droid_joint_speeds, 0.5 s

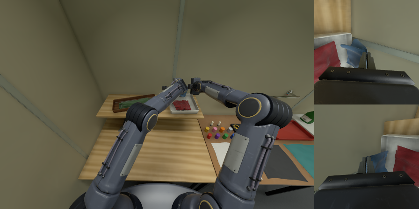R joints 2 37 0 73 -19 12 -90, 751 -253 397, 85 9 -52, -52 -1 -85, 3. L joints -40 69 -12 39 -51 39 -31, 749 -142 398, 85 -6 -52, 52 1 85, 3. Torso joints 595. Base. Head 0 42. Camera 59 -2 836, 74 0 -67, 0 -100 0

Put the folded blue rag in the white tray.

[0.01, 0.09, -0.03, 0.02, -0.02, -0.11, 0.02, 0.97, 0.02, 0.06, -0.06, 0.06, -0.04, -0.10, 0.10, 0.98, 0.000, 0.000, 0.000, 0.000, 0.00, 0.00]
